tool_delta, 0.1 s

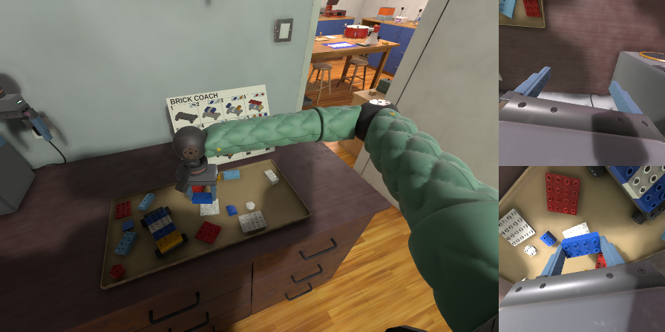R -148 520 437, 0 100 0, -100 0 -1, 62. L -653 345 505, 0 100 0, -98 0 -21, 110. Camera 606, 0 66 75, 100 0 0

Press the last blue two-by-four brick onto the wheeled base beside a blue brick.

R510550500499500476490 L500500500500500500500
